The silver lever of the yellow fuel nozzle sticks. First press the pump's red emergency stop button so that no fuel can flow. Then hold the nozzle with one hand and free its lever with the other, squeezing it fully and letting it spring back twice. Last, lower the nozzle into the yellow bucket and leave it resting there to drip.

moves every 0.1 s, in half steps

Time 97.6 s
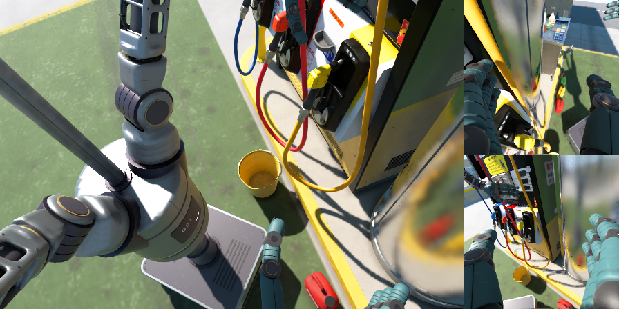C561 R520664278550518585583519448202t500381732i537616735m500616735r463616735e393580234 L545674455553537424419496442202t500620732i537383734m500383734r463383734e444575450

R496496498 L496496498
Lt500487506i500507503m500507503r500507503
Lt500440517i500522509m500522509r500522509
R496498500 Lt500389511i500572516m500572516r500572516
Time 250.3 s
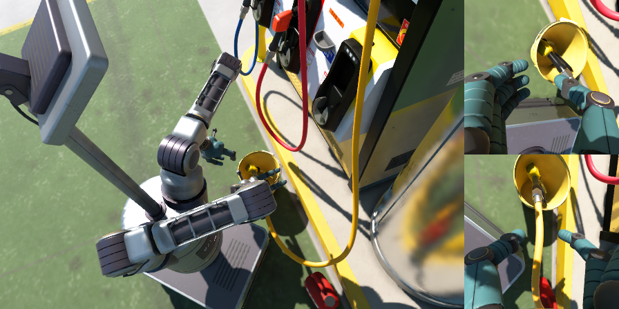C561 R463922422513591540590472532074t500448732i537664706m500550735r463664706e478745341 L420934481536593508590467472056t500543732i537459734m500459735r463459735e449765504

done
